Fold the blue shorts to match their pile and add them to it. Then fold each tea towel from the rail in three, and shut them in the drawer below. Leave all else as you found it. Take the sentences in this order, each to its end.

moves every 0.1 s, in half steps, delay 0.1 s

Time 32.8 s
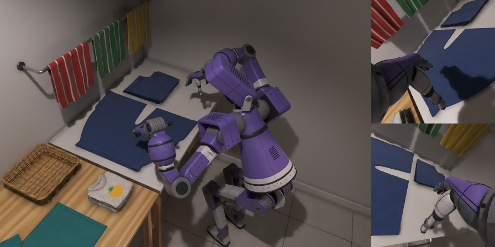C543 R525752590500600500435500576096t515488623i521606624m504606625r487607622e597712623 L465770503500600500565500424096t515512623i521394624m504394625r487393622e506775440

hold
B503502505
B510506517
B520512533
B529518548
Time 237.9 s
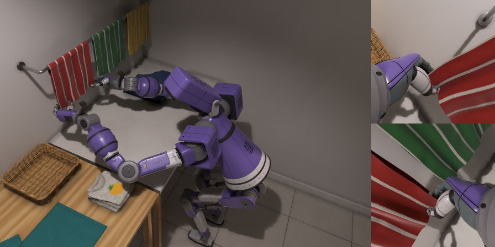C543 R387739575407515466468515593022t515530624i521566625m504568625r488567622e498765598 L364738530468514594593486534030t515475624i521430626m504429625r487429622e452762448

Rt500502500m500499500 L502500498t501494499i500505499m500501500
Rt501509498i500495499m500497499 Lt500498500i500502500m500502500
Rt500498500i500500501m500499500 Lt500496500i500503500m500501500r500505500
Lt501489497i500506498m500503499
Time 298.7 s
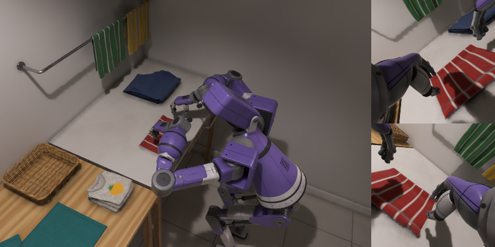C543 R504775564483599500406484529037t515521624i521573625m504573625r487574622e585750613 L482775518490599514582516445037t515479625i521427626m504427625r488427622e490750426

R487480528480514511500 L480480511522486491500i500499500m500499500r500499500
R487478528480514511500t500498500i500502500m500501500 L480478511522484491500t500502500i500498500m500498500r500498500
R487478528480514511500r500501500 L478480511522486491500
R487478528480514513500t501498500i500502500m500502500r500502500e529500507 L480478511523486494500i500498500
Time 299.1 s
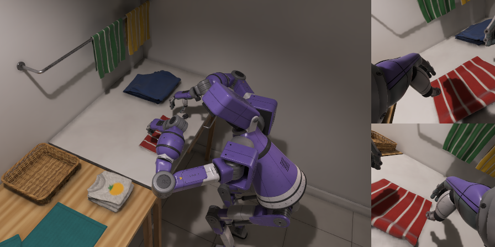C543 R501771569475596488411482541041t514519624i521575625m504574625r487575622e591751614 L478771521494596528588518457041t515481625i521426626m504425626r488425622e490751425

R489480529480514513500e528500504 L480480509523486494500t500501500m500499500r500499500
R489478529480514513500t500498500i500502500m500502500e528498504 L480478511522486491500t500502500i500498500m500498500r500498500
R487478528480514513500 L480480511522486491500
R487480530478516513500t500498500m500502500r500502500 L480480511524484492500r500498500
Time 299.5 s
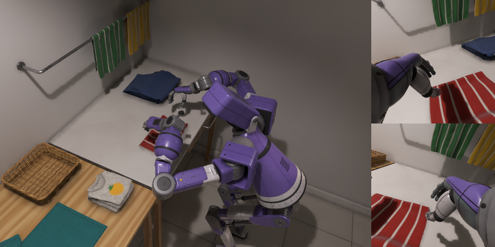C543 R498766575464590477417481553045t515517624i521577625m504577625r487577622e596750615 L474766524496590543593519469044t515483625i521423626m504423626r487423622e490753424

R487482528478514511500i500501500 L480480511523484494500t500501500i500499500m500499500
R487480528480514511500i500502501m500502500 L480480511521486493500t500502500i500498500m500498500r500498500e500500500
R490480527480514513500t500499501 L480480511522486491500
R490480527480514513500t500498501i500501500r500502500 L480480511522486491500t500502500
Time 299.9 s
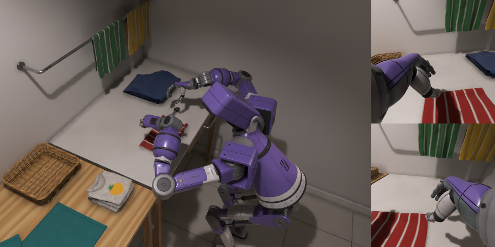C543 R496762580455584468424483563048t515516624i521578625m504578625r487579622e599751615 L470762527495583555597518481047t515484625i521422626m504422626r487421622e490754424

R487480528480516513500 L482480513524486492500i500499500m500499500r500499500
R487480528480516511500t500498500i500501500m501502500r500502500 L482480513523486494500t500502500i500498500m500498500r500498500
R488480526480514511500 L480480511521486493500
R488480526480514513500t500498500i500502500m500502500r500502500 L480480511522486491500t500502500i500498500m500498500r500498500
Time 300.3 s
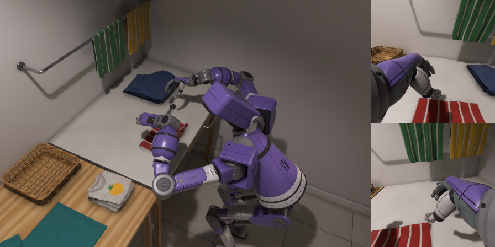C543 R492757586443573461434488574052t515513625i521580626m504580625r487581622e602752615 L466757530494572569599513495051t515486625i521420626m504420626r487419622e490756426

R488480526480514513500 L482480511522486491500
R488480526480514511500i500502500m500502500 L482482511521486493500t500502500i500498500m500498500r500498500
R488482526480516511500t500499500m500501500 L482482513523484494500m500499500
R488482524480514513500t500498500i500502500m500502500r500502500 L482482513524484492500t500502500i500498500m500498500r500498500
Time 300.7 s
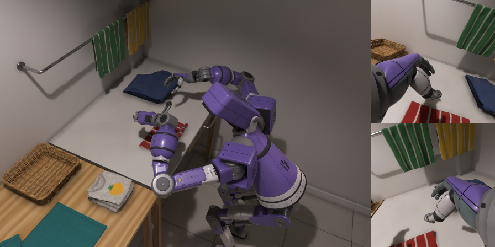C543 R489752592433561458443494582055t515512625i521582626m504582625r487582622e602753615 L461752533490561579599507507055t515488625i521418626m504418626r487417622e489758429

R488480526480514513500m500501500 L482480513522486491500m500499500r500499500e496504515
R487480528480514513500t500498500i500502500m500502500 L482480511522486491500t500502500i500498500m500498500r500499500e496502514
R488482524480514511500 L482480513521486493500r500499500
R488480524480516511500t500498500i500502500m500502500r500502500e496498499 L482480513523486494500t500502500r500498500
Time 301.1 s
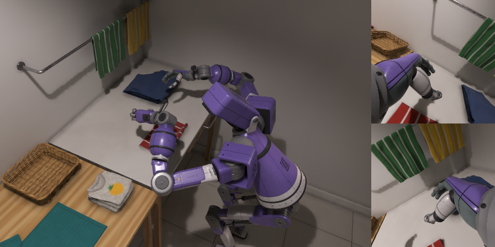C543 R486747597423548457452502588059t515510625i521584626m504584625r487584622e602754615 L457747536485548586598498519059t515490625i521416626m504416626r487416622e488759433

R488480524480516513500 L482482513522486491500m500499500
R488480524480514513500t500498500 L484482514522486491500t500502500i500498500m500498500r500498500
R488484526480514511500m500501500 L482482513522484491500
R488482524482514511500i499501500m500501500r500501500 L484482514521486493500
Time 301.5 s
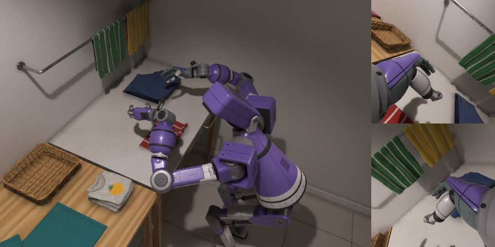C543 R483743603415535459461512591062t515508625i522585626m504585625r487586622e601754615 L453743539478535591595489527062t515492625i521415626m504414626r487414622e488761438

R488484522484512512500m500501500 L484484512519488495500r500499500
R491488517487510508500t500499500i500501500m500501500r500501500 L489488508515490494500m500499500
R494490513489508506500 L491490507513492496500
R495492507493506505500 L493492505509494497500
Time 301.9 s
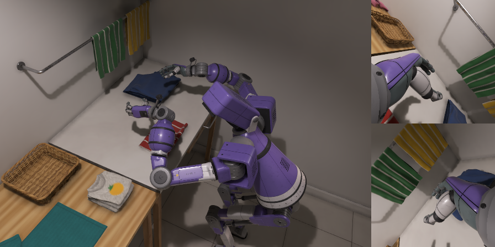C543 R481740607411525463467519592064t515508625i521586626m504586625r487587622e599755615 L450740541472525593592481533064t515492625i521414626m504414625r487413622e488763441

R497496504
hold
L500500500
hold
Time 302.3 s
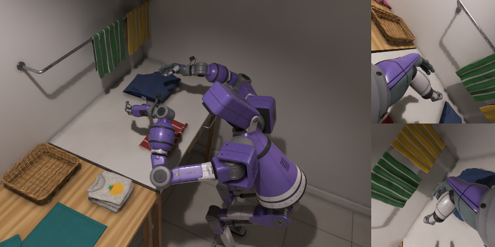C543 R481738608409522465469521593064t515507625i521586626m504587625r487587622e598756615 L449738542470522593591478535064t515493625i521414626m504413625r487413622e488763443

R500500500498500500500 B501500500
B508497500
R498500500500500500500 B519493500
B533488500
B545484500
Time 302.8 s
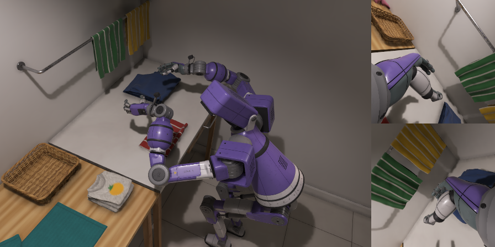C543 R475738613409522465469522593064t515507625i521586626m504587625r487587622e593756620 L444738547470522593591479535064t515493625i521414626m504413625r487413622e482763448

R497502504 B554480500
B557479500
B557479501
B554481501
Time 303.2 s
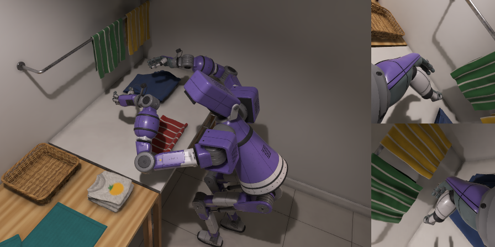C543 R460738629409522465469522593064t515507625i521586626m504587625r487587622e580756634 L428738563470522593591478535064t515493625i521414626m504413625r487413622e469763462

B547483500
B537486500
B524491500
B510496500
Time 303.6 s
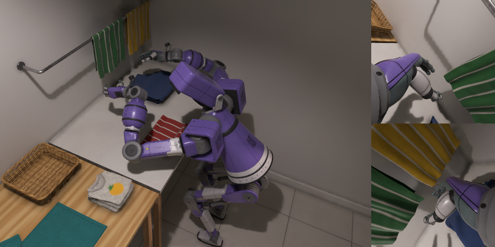C543 R444739644409522464469522592064t515507625i521586626m504587625r487587622e562756651 L413739578470522593591478535064t515493625i521414626m504413625r487413622e452763479

hold
hold
hold
hold
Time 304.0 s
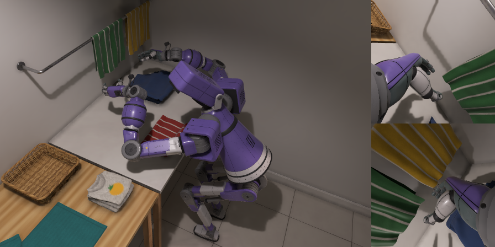C543 R445738644409522464469522593064t515507625i521586626m504587625r487587622e562756651 L414738577470522593591479535064t515493625i521414626m504413625r487413622e452763479

hold
hold
R498500502 L498500502
R493502503 L491500505
R487502504t500502500i500499500m500499500 L487502506
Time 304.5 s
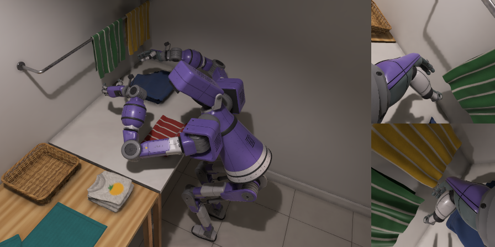C543 R445738644409522464469522593064t515507625i521586626m504587625r487587622e562756651 L413738578470522593591478535064t515493625i521414626m504413625r487413622e452763479

R483502503502500502500t500500499i500500499m500499500 L485502508502500502500
R481502505t500502500i500499500 L482502509
R479502505502500502500t500499500i500501500 L478502513502500502500t500501500i500499500
R477502505 L477502515502500502500
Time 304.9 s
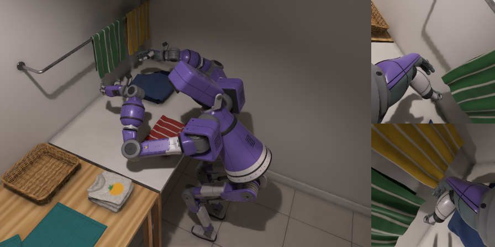C543 R441739645409521464469521593063t515508624i521586625m504586625r487587622e559756651 L410739580470521593591479534064t515493625i521414626m504413625r487413622e452764481

R475502504502502502500t500499500i500499500r501499500 L477504515
R475502504501502504500i500499500 L479502515502500502500
R475504502i499500500r500499500 L481500515501500504500
R475502502t500504500i500498500m500498500 L481502515
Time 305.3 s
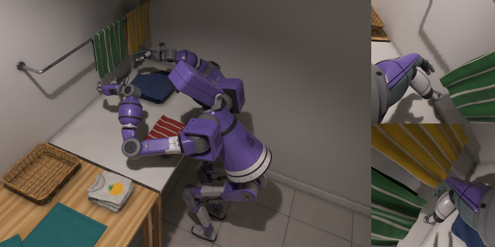C543 R436739646408520465469519593063t515507625i521585625m504586625r488586622e555758650 L405739583470520593592480534065t514493625i521413626m504413625r487413622e452764483

R477502503502500502500t500501500i500499500m500499500 L481502515502498502500e498494512
R477502503t500503500i500498500m500499500 L483502516
R475502502500502502500t500499500i500500499r500499500 L483502516t501499500i500501500m500501500
R476500500t500500499i500499500 L485502518t501497500
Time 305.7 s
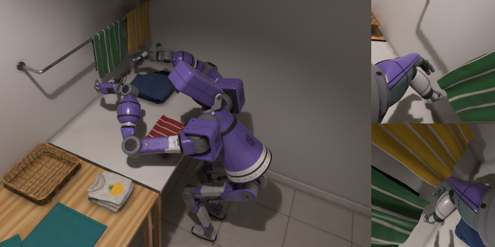C543 R430740647408519465469518593060t515510625i521584625m504585625r487586622e549759648 L401739587469518593592481535065t515493625i521413626m504413625r487413622e452763487

R476502498t500499500r500498500 L485502518t500499500r500501500
R476502496t500505500i500497501m500498500e481492495 L488502522t500498500m500501500
R476502496t500501500i500499500m500499500r500498500e483492495 L490502525t500493500i500504500m500503500
R476502496t500505500i500498500m500499500e479498493 L490500525t500500499i500499500m500501500r500501500
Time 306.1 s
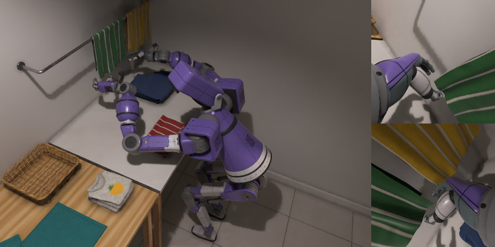C543 R425740646408518466469518593057t515511624i521582626m504584625r487584622e544758647 L398740591469519593592481534062t515491625i521414626m504414626r487414622e452763492

R477502494t500501500i500500499e475504490 L490500523t500495500i500503500m500502500r500501500
R478500497t500499500m500499500 L493502521t500503500i500500499m500500499
R483502495t500498500i500501500 L495502519
R486500496t500499500 L496502515i500499500m500499500
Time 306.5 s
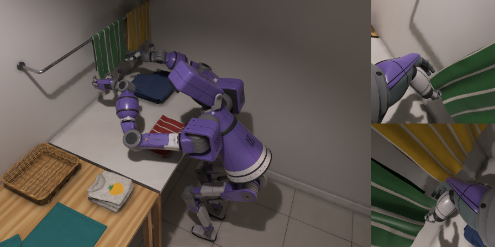C543 R420740645408518466469519593055t515512624i521582625m504583625r487583622e540759645 L396740596469519593592481535057t515488625i521416625m504416625r487414622e452762497

R490500496 L498500510
L499500504
hold
hold
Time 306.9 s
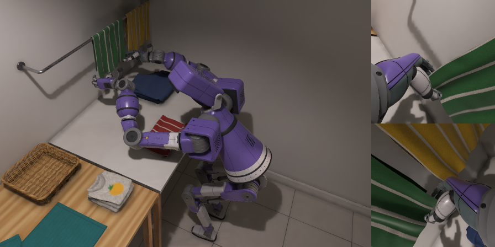C543 R419740645408518466469519593056t515512624i521583625m504583625r487583622e538759644 L396740598469518593592481535060t515490625i521415626m504415625r487414622e452762498

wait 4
Rt500501500i500499500r500497500 Lt500499500r500503500
Rt500508500i500496500m500497500 Lt500492500i500504500m500502500
Rt500502500i500498500r500498500 Lt500498500i500502500r500502500
Rt500507500i500496500r500499500 Lt500494500i500503500m500502500r500501500
Rt501513498i500491499m500495499r500497500 Lt501486498i499508499m500506499r500504500
Rt500501500i500499500m500499500 Lt500499500i500503500m500504500
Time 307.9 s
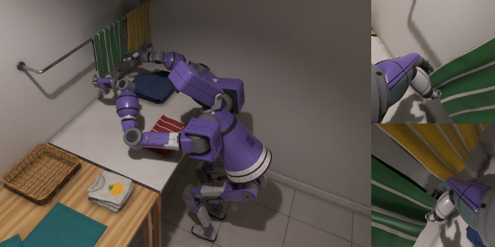C543 R419740645408518466469519593048t515516624i521579625m504580626r487580622e538759644 L396740598469518593592481535053t515486625i521418626m504417625r487417622e452762498

Rt500496500i500501500m500498500 Lt500494499i500505500m500504500
Lt499507500i500498500m500500501
Rt500500501i500499500m500499500r500497500 Lt500502500i500501500r500503500
Rt500508500i500496500m500499500 Lm500502500
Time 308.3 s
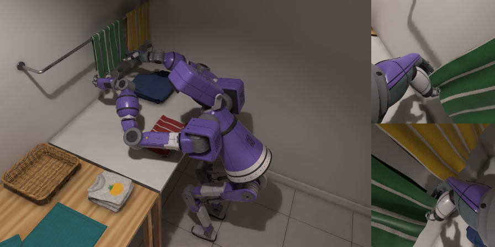C543 R419740645408518466469519593045t515518624i521577625m504577625r487578622e538759644 L396740598469518593592481535044t515481624i521423625m504421625r487421622e452762498

Rt500502500i500499500m500498500 Lr500502500
Rt500505499i500497500m500497500
Rt501510498i500494499m500495499r500497500 Lr500503500
Rt500499500i500500501m500499500 Lt500493500i500504500m500502500
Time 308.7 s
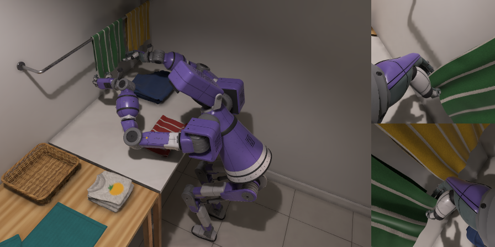C543 R419740645408518466469519593038t515522624i521575625m504575625r487575622e538759644 L396740598469518593592481535044t515482624i521424625m504423625r487423622e452762498

Rt500504500i500498500m500498500 Lt500499500i500502500
R500502500t499494501i500500501 Lt500494500i500504500m500502500
Ri500499500 Lt501486497i500509498m500505499
Lt500501500i500500501m500501500
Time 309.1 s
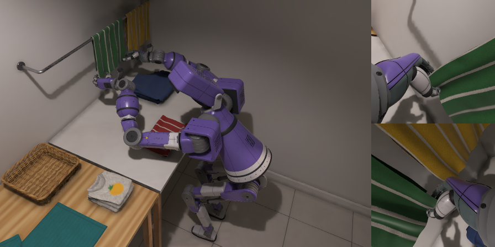C543 R419740645408518466469519593031t515526624i521571625m504572625r487572622e538759644 L396740598469518593592481535038t515479624i521427625m504425625r487426622e452762498

Rt500501500i500498500m500498500r500498500 Lt500503500i500500501m500502500r500503500
Rt500504499i500497499m500499500 Lt499506502i500498501m500501501
Rt501510499i500494499m500499500
Rt500501500i500498500 Lm500501500
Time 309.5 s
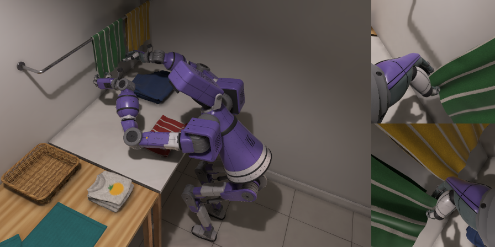C543 R419741645408518466469519593031t515524624i521570625m504570625r487571622e539759644 L396740598469518593592481535033t515477624i521429626m504428625r487428622e452762498

Rt500505499i500496500m500498500r500497500 Lt500497500i500503500m500503500r500503500
Rt500498501i500500501m500497501 Lt500495499i500504499m500502499
Rt500506499i500497499m500498500 Lt501491498i500506499m500503499r500502500
Rt500498501i500501500 Lt500499500i500501500m500501500
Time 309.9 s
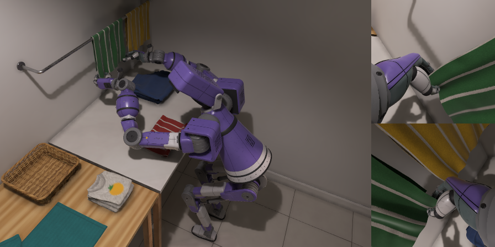C543 R419741645408518466469519593024t515529624i521566625m504568626r488568622e539759644 L396740598469518593592481535027t515474624i521433625m504431625r488432622e452762498

Rt500502499i500497499m500498499r500497500 Lt500500501i500501500m500502500r500503500
Rt501508498i500494499m500497499 Lt500501500m500500501r500506500
Rt500499500i500501500m500499500 Lt500491498i500505499m500502500r500506500
Rt500505499i500499500m500499500 Lt500498500i500501500m499500500r500501500
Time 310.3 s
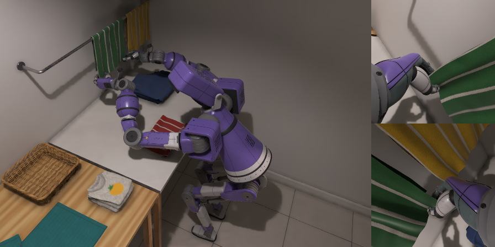C543 R419741645408518466469519593014t516534623i521561624m504566624r488565622e539759644 L396740598469518593592481535023t515472624i521435625m504432625r487436622e452762498

Rt499496502i500501501m500499501r500498500 Lt500493498i500503499m500502499r500501500
Rt499499502i500498501m500496501 Lt500502501i500500501m500502500
Rt500501500i500499500m500499500r500498500 Lt500498500i500501500m500501500r500502500
Rt501515495i500492497m500495498 Lt501488496i500507498m500504499r500502500
Rt500502500i500497500m500497500r500497500 Lt503475490i499514495m500508497r500503500
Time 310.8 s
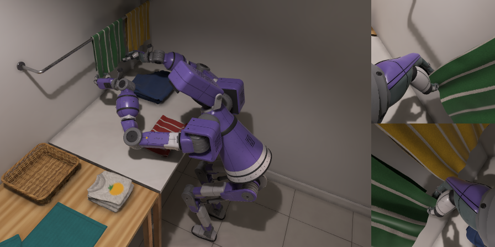C543 R419741645408518466469519593016t515532624i521562625m504563625r488563622e539759644 L396740598469518593592481535016t515467624i521437625m504435625r488438622e452762498

Rt500500501i500500501m500499500 Lt503471486i499516493m501510496
Rt501505498i500497499m500498499 Lt503480490i499513495r500502500
Rt500499500i500499500m500499500 Lt503484492i500512495m500503499
Rt500506498i500496499m500497500r500497500 Lt503483492i500514495m500504500r500502500
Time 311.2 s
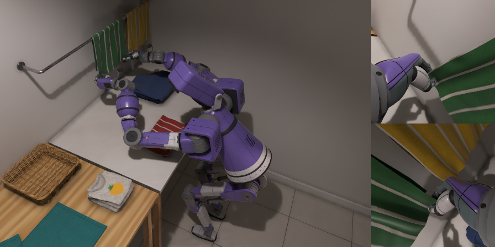C543 R419741645408518466469519593006t516538623i521558625m504561624r488560622e539759644 L396740598469518593592481535000t516452619i520443623m505442622r488441622e452762498

R500500500500498500500t499495502i500502501m500500501 Lt503482490i500516494m500505499r500502500
Rt500498501i500501500r500496500 Lr500503500
Rt501510496i500494498m500497499r500496500 Lt503483491i498516494m500505498
Rt503524490i499486495m500493497 Lt502486494i498514495m500504499r500502500
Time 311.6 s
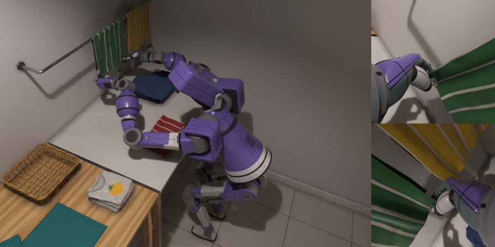C543 R419741645408518465468519593005t515538623i521557624m504559625r488556622e539759645 L396740598469518593592481535000t516451619i523443624m504443623r488444622e452762498

Rt499496502i500502502m500499501r500502500 Lt502488494i498513495
Rt500498501i500500501m500501501r500499500 Lt502490496i499512496r500502500
Rt501509497i500493498m500498500r500498500 Lt501493498i498510497m500503500
Rt503521491i499487494m500493497r500496500 Lt502490496i499512496m500503499
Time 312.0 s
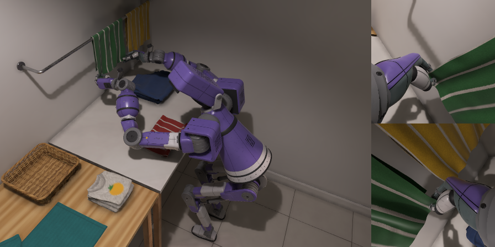C543 R419741645408518465468519593000t515541623i521556625m504557625r488556622e539759645 L396740598469518593592481535000t516452620i522443625m504444623r488445622e452762498

Rt504528486i499483492m500491496 Lt503479489i498519492m501507497r500501500
Rt504528485i499482491m501492496 Lt504477487i498520491r500501500
Rt504527485i499481491r500499500 Li499520491
Rm501493497r500499500 Lm500507497
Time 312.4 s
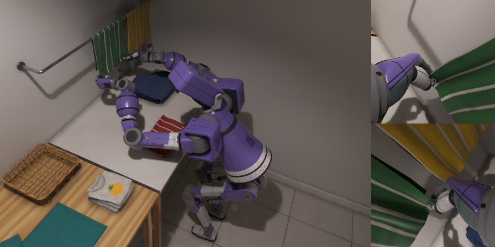C543 R419741645408518465468519593000t516546622i522555625m504553624r488552622e539759645 L396740598469518593592481535000t514451620i518443625m504445623r488447622e452762498

Lr500501500
Ri500480491 Lt503477487i498521491
Lt503477487
Lm501507497r500501500
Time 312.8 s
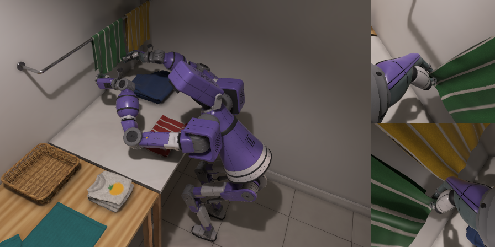C543 R419741645408518465468519593000t515547622i519556625m504553624r488551622e539759645 L396740598469518593592481535000t517451620i523444625m504446623r488448622e452762498

Rr500499500 Lt502478487
Rt504527485 Lt502478487r500501500
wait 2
Lm500507497
Rm500492496
R505498497 L504496499500502502500r500501500
R511494496 L509492495
